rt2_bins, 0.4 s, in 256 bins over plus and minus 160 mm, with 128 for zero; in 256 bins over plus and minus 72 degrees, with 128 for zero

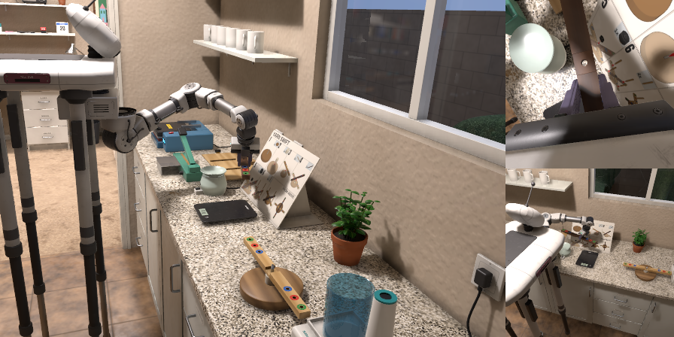R 718 -80 1051, 9 42 -90, 98 -20 0, 29. Base. Camera 285 -1761 1626, 25 91 -33, 97 -26 4

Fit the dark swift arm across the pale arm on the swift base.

0 128 128 128 128 128 128 255 123 67 110
